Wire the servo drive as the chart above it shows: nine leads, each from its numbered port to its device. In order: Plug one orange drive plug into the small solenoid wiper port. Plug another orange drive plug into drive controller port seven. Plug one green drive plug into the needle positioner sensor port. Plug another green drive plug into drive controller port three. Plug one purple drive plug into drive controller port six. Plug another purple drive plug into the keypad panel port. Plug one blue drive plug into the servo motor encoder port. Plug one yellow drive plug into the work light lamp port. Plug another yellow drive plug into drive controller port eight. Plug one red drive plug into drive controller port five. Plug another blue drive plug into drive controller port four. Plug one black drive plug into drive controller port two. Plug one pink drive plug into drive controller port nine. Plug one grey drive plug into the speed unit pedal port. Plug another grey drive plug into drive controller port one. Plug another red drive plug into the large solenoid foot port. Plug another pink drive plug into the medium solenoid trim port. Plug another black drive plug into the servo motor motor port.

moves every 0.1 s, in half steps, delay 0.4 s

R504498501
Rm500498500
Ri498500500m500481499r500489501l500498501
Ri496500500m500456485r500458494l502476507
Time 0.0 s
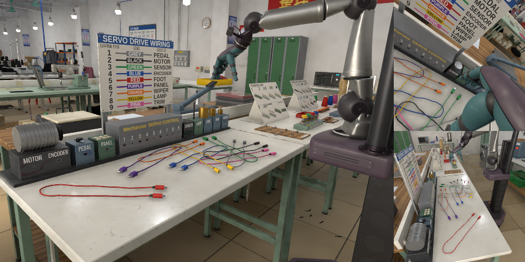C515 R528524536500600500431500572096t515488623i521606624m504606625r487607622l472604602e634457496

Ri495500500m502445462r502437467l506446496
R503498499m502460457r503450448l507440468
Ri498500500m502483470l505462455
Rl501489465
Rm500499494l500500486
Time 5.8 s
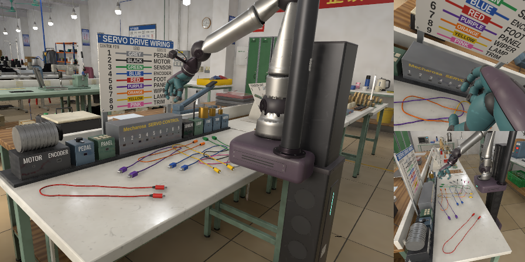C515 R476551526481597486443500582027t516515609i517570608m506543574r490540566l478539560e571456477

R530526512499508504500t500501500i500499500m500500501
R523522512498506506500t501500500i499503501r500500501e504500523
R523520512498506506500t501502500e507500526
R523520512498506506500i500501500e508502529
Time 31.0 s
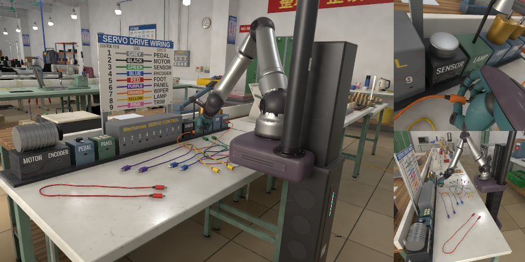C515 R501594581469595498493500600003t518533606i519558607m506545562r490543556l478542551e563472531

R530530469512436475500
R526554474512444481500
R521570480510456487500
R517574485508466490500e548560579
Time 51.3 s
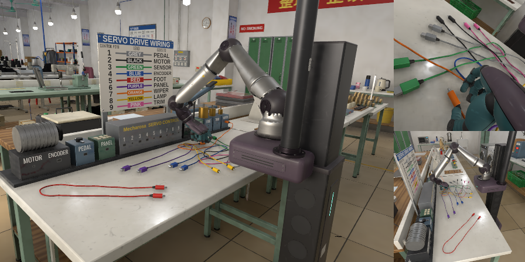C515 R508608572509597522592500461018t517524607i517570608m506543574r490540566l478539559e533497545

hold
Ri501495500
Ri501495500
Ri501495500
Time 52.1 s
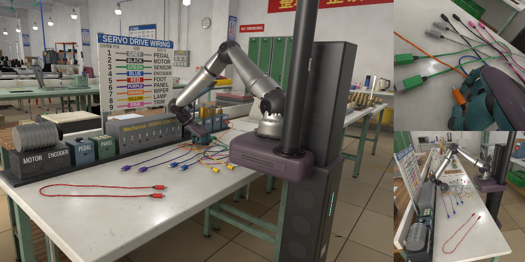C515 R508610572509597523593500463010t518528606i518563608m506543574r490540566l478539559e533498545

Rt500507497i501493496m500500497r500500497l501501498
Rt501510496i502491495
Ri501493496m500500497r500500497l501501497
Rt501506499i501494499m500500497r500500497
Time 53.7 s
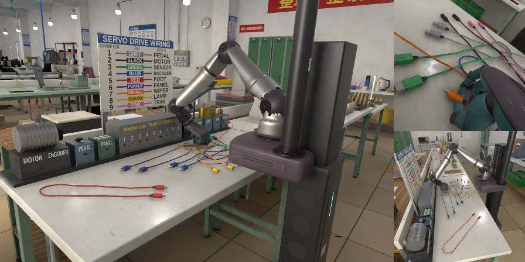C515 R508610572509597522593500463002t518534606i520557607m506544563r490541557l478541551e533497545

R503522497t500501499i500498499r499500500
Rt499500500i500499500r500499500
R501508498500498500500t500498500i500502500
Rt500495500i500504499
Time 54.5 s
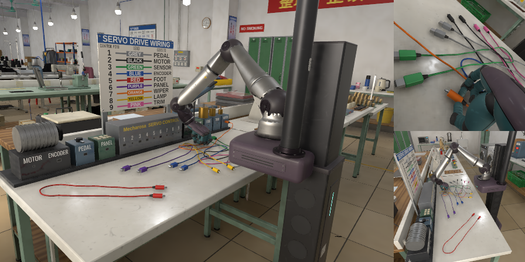C515 R509610571505598517596500471005t518532606i518560608m506545563r490542556l478542551e536497546

Rm500500505r500500502l500499504
R503502499i500499500r500500502
R503504499r500500502
Rm500500501r500500502l501500501
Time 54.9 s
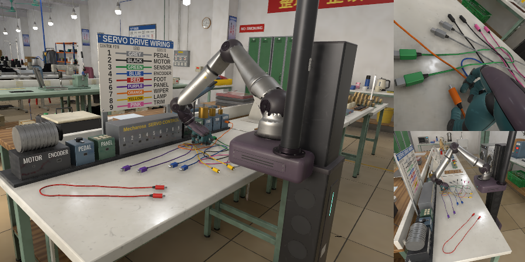C515 R509610571505598517596500471017t518524608i517569608m506543569r490540561l478540555e535497546

Rr500500502
Rt500501500r500500502
hold
hold
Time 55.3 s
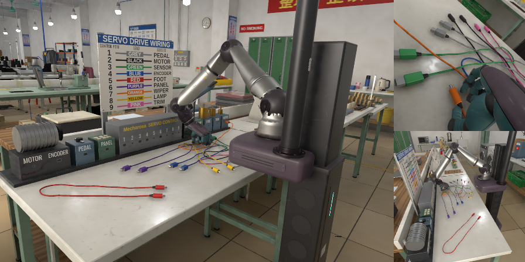C515 R509610571505598517596500471016t517525606i517568608m506543574r490541564l478539559e535497546

hold
hold
R501500503503500499500
R502500505507500499500
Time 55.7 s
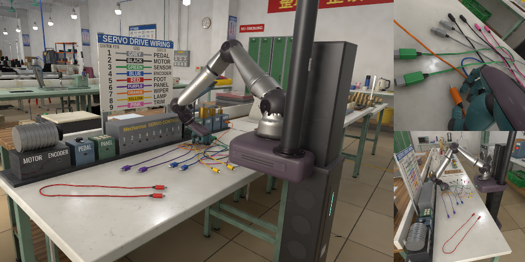C515 R509610571505598517596500471015t517526606i517568608m506543574r490541566l479539559e535497546

R503502508510500497500t501500501
R503500508510502496500t501500501
R504500506508502497500
hold
hold
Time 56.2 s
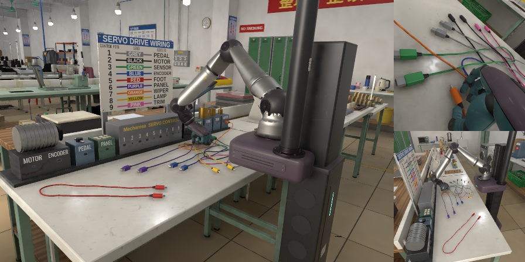C515 R509610572506598519596500471014t517526606i517568608m506543574r490541566l479539559e535497545

Rt501504500i501495500
hold
Rt500504500i500495500
Ri500495500
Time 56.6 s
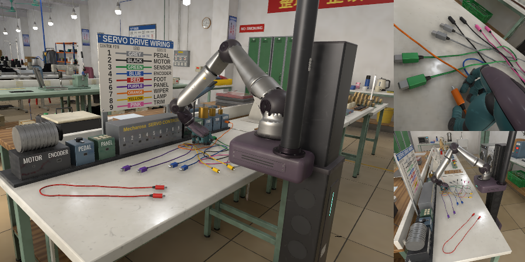C515 R509610573507597523595500470014t517527606i517568608m506543574r490541566l479539559e534497545

Rt500502500i501495500
Rt500497500i501495500
Rt500500499i500498499
Rt500505498i500496497m500500497r500500498l500500498
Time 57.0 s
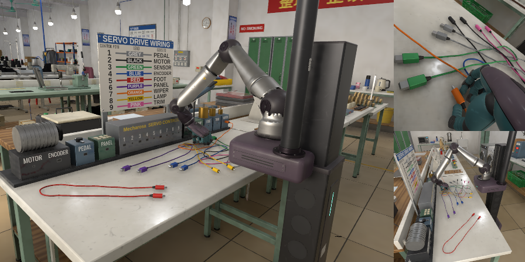C515 R509610573507597523595500470008t518530606i518563608m506543574r490541566l479539559e534497545

Rt501511496i501493495r500500497
Rt501508497i501494497m500500497l501500497
Rt500505499i500496499m500500497r500500497
Rt500503500i500497500m500500497r500500497l501501498
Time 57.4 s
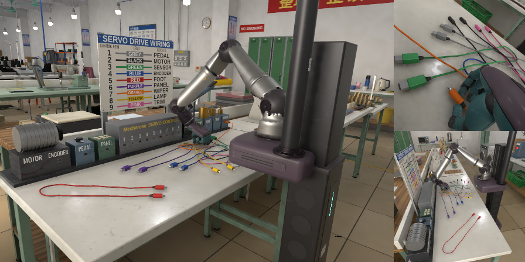C515 R509610573507597523595500470007t518529606i518559608m506543574r490541566l479539559e534497545

Rm500500497l500500498
R501500498m500500497r500500497l500500498
Rt500503498m500500497l500500498
hold
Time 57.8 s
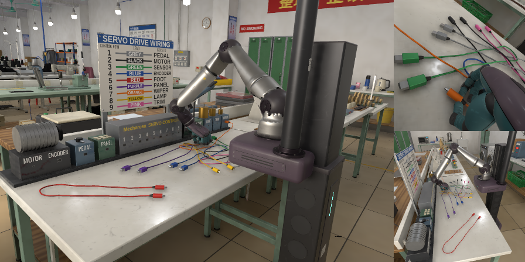C515 R509611573507597523595500470002t518533605i519558607m506543570r490540562l479539556e534497545

Ri501495498m500501497r500501498l500501498
Ri501496498
Rt500503498i501495497
Rt500502499i500497499
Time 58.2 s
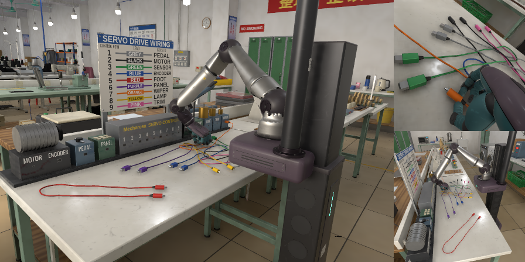C515 R509610573507597523595500470002t518534606i518558608m506543566r490540559l479540553e534497545

Rt499500500i500500501m500499501r500499501l500499501
Rt500497500i500502500
Rt500495502i500504500r500500501l500500501
Rt500492500i499509500m500500503r500500502l500500502
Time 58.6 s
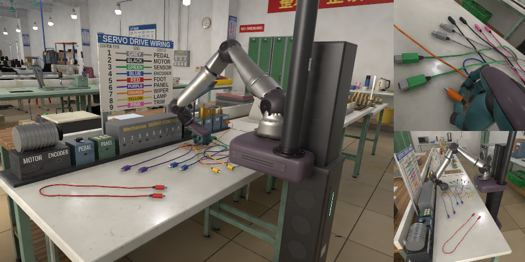C515 R509611573507597523595500470003t518534606i518558607m506544563r491541557l479541552e534497545

Rt499491501i498509500m500500506r500500503l500500503
Rt499491501i499505500m500500506r500499504l500500503
Ri500502500m500500506r500499503l500500503
R501490498t499498501i500501500m500500505r499500505l501499504
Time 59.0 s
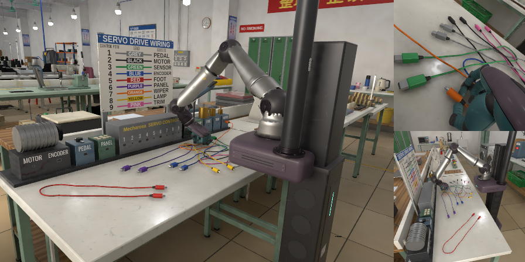C515 R509611573507597523595500470005t518532606i518560607m506543564r491540558l478540553e534497545

R500470494t499503500i500497499m500500503r499501503
R497452481t500508498i501493498m500500498r500501499l501500500
R490446461t501511496i502490496r500500497l500500497
R488458459t500500501i499503501m500500501r500500501l500500501
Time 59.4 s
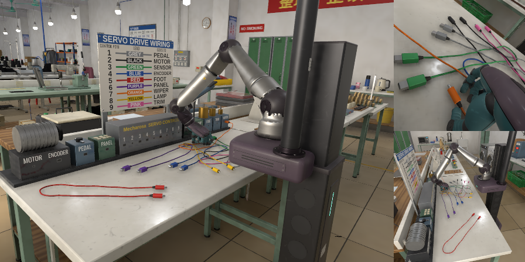C515 R509610573507597523595500470018t517523606i517568607m506543572r491539563l478540557e534497545

R491476468t500496502r500500502l500500502
Ri499506503r500500502l500500502
Rr500500501
hold
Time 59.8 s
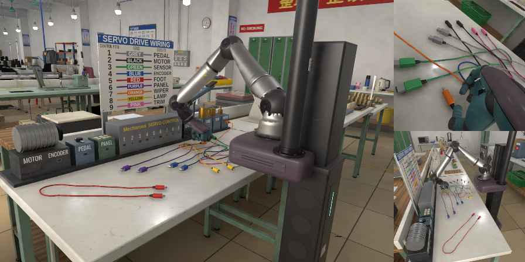C515 R508604569507597523595500470006t517531604i519561605m506543571r490540563l479539557e535492541

hold
R508510518500498500500t500498500i500502500
R514522536500496500500
R518534546
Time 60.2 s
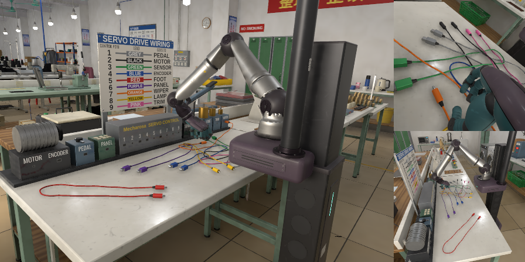C515 R507602567507597523595500470015t517526607i517568608m506543574r490540566l479539559e535491541

R517536543502496501500
R512536530
R506532517
R504522506
R502510501500500500500
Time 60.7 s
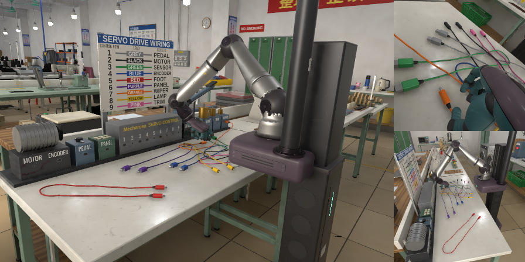C515 R509605571507597523596500471017t517524606i517570608m506543574r490540566l479539559e535493543

hold
Rt500505500i500495500
hold
Ri500495500
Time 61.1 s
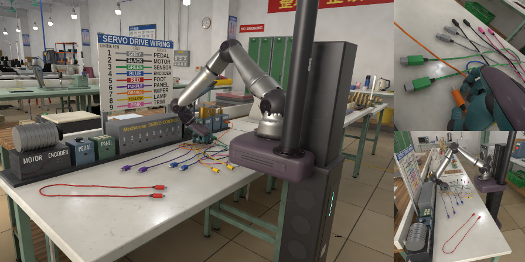C515 R510610575507597524596500473017t517524607i517570608m506543574r490540566l479539559e534497545

Ri501495500
Rt500502500i501495500
Rt500502500i501495500
Rt500501500i501495500
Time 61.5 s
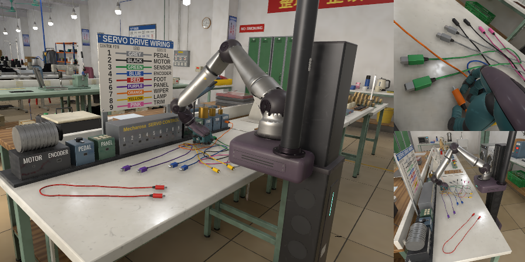C515 R510610575507597524596500473011t518528606i517565608m506543574r490540566l479539559e534497545

Rt500502499i500497498m500500499
Rt500507497i500495496m500500497r500500497l500500498
Rt501510496i501492495l501500497
Ri501493497m500500497r500500497
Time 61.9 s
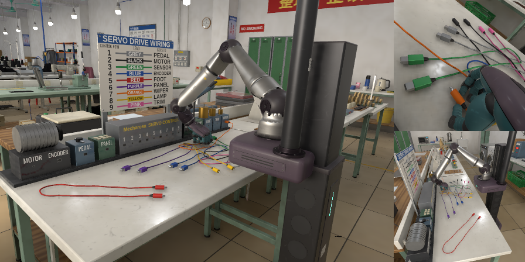C515 R510610575507597524596500473008t518529606i518560608m506543574r490540566l479539559e534497545

Rt501506498i501495499m500500497r500500497l501501497
Rt500502500i500497500m500500497r500500497
Rm500500497r500500497l500500498
Rm500500497r500500497l500500498
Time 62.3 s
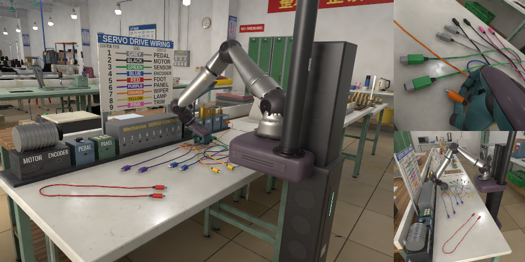C515 R510611575507597523596500473002t518533605i519557606m506543571r490540563l479539557e534497545

Rt500503498i501495498m500500497l500500498
Rt500504497i501494497m500500497r500501498l500501498
Rt500505497i501493496
Rt501506497i502492496m500501498l500501499
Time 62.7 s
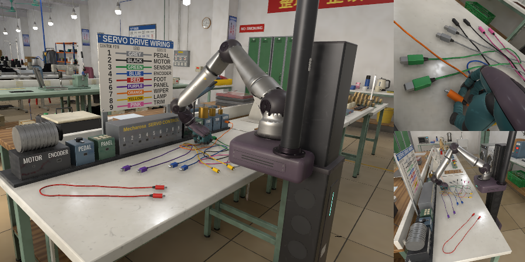C515 R510610575507597523596500473002t518534606i518558607m506543567r490540559l479540554e534497545

R503492499t500501499i501496498r499501499l500501499
R503476499m500501499
R502468501497506501500m500501499r500501499
R502468501495516502500t500502499r500502499
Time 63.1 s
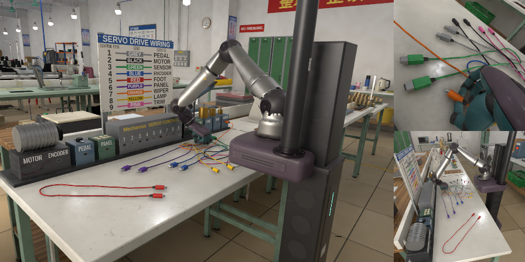C515 R510610575507597523596500473002t518534605i518558607m507543564r491540557l479541552e534497545

R503484499492524503500
R503500499490528504500
R503514499490522504500
R503522499495514502500
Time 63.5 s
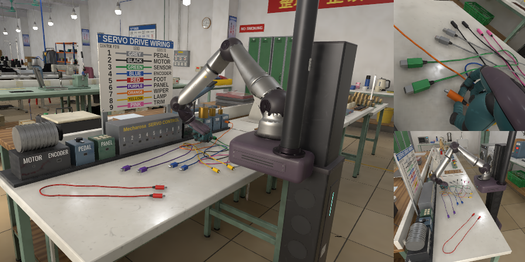C515 R510607575507597523596500471003t518534606i519558607m506545563r490541556l478542551e535496545

R503522499497508501500t500501499i500498499
Rt500500499i500499500
R501506498t500498500i500502500
Rt500495501i500504499
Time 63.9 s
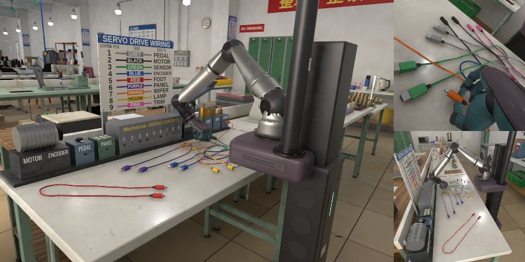C515 R510608575508598516591500458003t518534606i519558607m506545562r490543556l478542551e537498547

Rt499492500i499509499m500499503r500499502l500499501
Rt499493500i499508500m500499506r500497503l500500503
Rt499497500r500498506l500499503
Rm500500506r500499504l501498506
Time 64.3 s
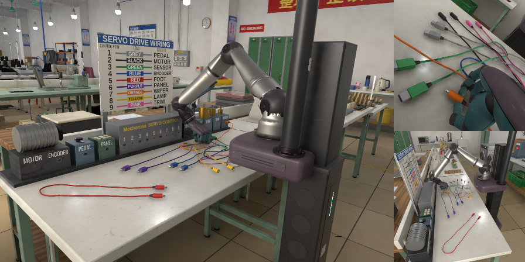C515 R510610575508598516590500456005t518532606i518560608m506545562r490543556l478542551e537499548

R503500499m500500506
R502504501r500500502l500500503e493500497
Rm500500503r500500502l500500502
R500504500r500500502
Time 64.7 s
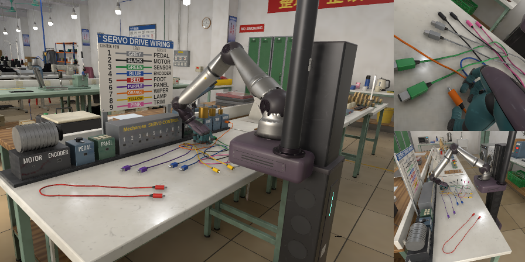C515 R510610574508598516590500456016t517525606i518568607m506544568r490540561l478541554e537499548

Rr500500502
Rr500500502
Rr500500502
hold
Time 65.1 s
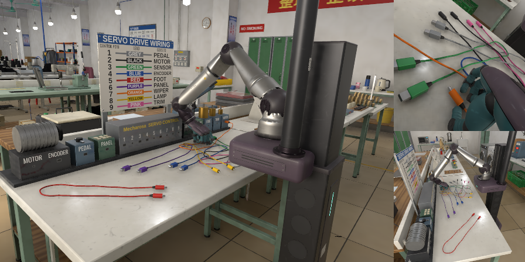C515 R510610575508598516590500456016t517526606i518568607m506544574r490540563l478539559e536499548

R503500499500498500500
R503500499502494501500
R502500501503490499500
R502500501503486497500
R501500503505484498500t500500501
R502500501505484498500
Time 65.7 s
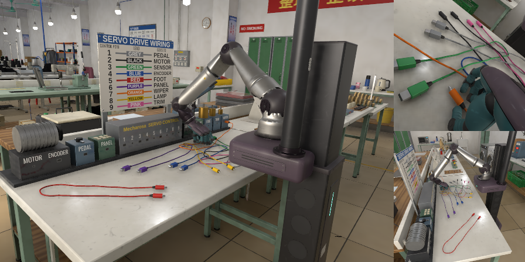C515 R510610575508598516590500456015t517526606i518568607m506544574r490540566l478539559e536499548

R502500501505484498500
R503500503505484498500
R503500503505484498500
R502500501503488499500
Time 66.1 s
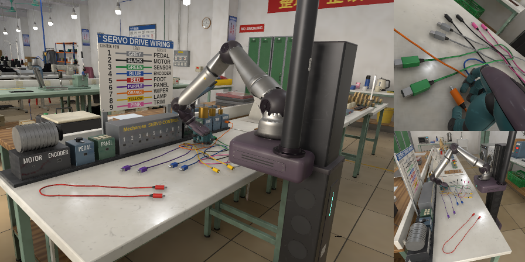C515 R510610575507598519594500465015t517526606i518568607m506544574r490540566l478539559e535498546

R502500501
hold
Rt500504500i500496500
hold
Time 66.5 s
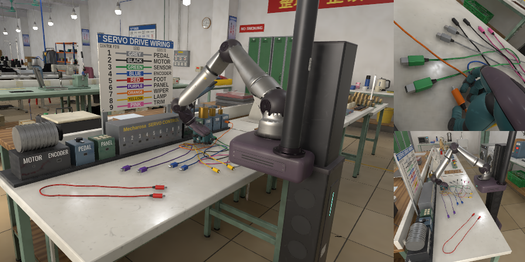C515 R510610576506597522596500473015t517526606i518568607m506544574r490540566l478539559e534497545

Rt500504500i500496501
Ri500496501
Rt500502500i500495500
Rt500502500i501494500
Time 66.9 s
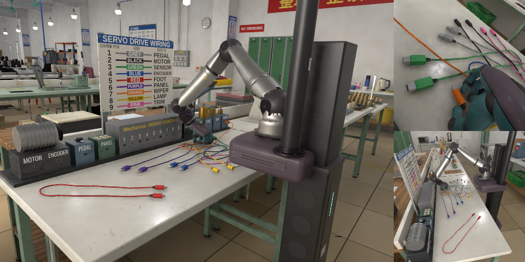C515 R510610576506597522597500474013t517528607i517566607m506544574r490540566l478539559e534497545

Rt500498500i500499500
Rt501502498i501497498m500500499r500500499
Rt501507497i501494496m500500497r500500497l501500497
Rt501510496i502491495
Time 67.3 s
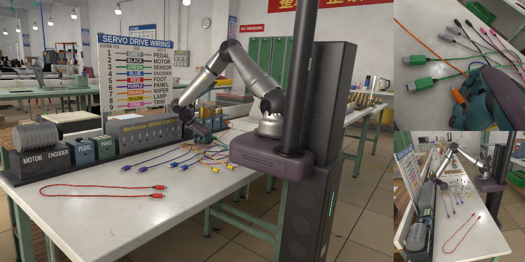C515 R510610576506597522597500474007t517530607i518562608m506544574r490540566l478539559e534497545

Rm500500497r500500497
Rt500509497i501491497m500500497r500500497l501500498
Rm500500497l501500498
Rt501509496i502491496m500500497r500500497l500500498
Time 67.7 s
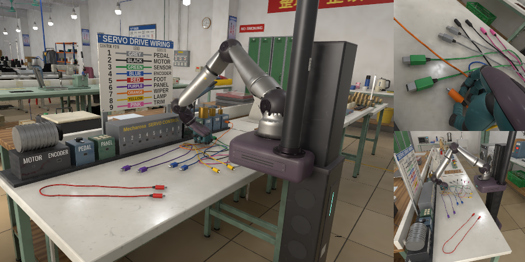C515 R510611576506597522597500474003t518533605i519558606m507544572r490540564l479539558e534497545

Rt501510495i502490495m500500497r500500497l500500498
Rm500500497l500500498
hold
Rt502509496m500500497r500501498l500501498
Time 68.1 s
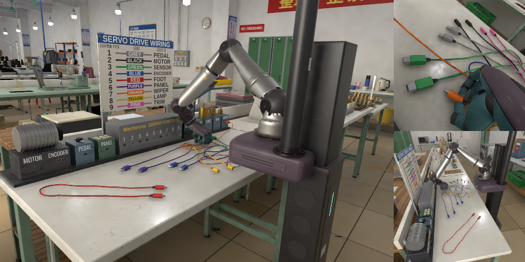C515 R510610576506597522597500474002t517534606i519557607m507544568r490540561l479539555e534497545

hold
Rt501505498i501495498m500500499r500500499l500501500
Rt499500500i500499500m500500502r500499501l500499501
Rt500498500i500502500l500499501
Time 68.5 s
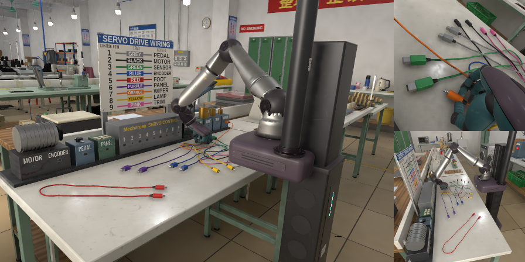C515 R510610576506597522597500474001t517534605i519557607m507544565r491540558l479539553e534497545

Rt500496500i500504499
Rt500492499i499509499m500500503r500500502l500500502
Rt499490501i498510500m500499505r500500503l501500503
Rt500494501i499506501m500500506l501499503
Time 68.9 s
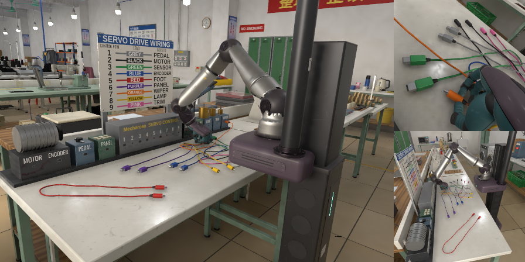C515 R510610576506597522597500474003t517534606i518559608m507544564r491540558l479540552e534497545

Rt500500501m500500505r499501505l501499503
R501488496i500499500m500500504l500500502
R500468494t500501500r500501504l500501503
R497452481r500500502
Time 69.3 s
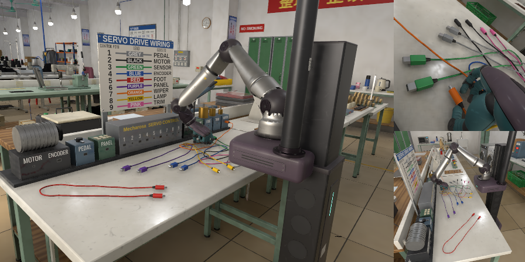C515 R510610576506597522597500474016t517525606i517568607m507543569r491539560l479539555e534497545

R491448462l500500502
R489460457
R494476467
hold
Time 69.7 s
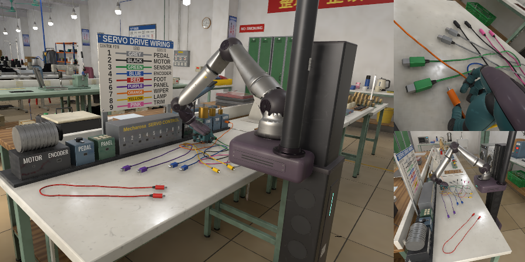C515 R510607575506597522597500474015t517525606i517568608m507543574r490540566l479539559e535494544

R500496494
R501498498
hold
R503500503t500499500i500502500
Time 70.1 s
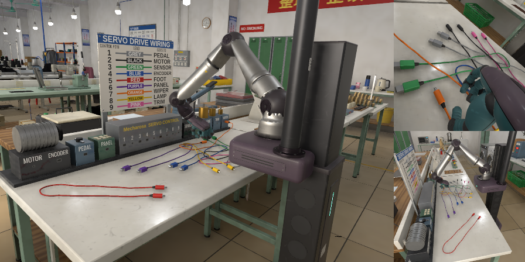C515 R509602570506597522597500474015t517525606i517568608m507543574r490540566l479539560e536490541

R507510520502506501500
R513524538503512499500
R514534546503516499500
R513538542503514499500
R510536530502510501500
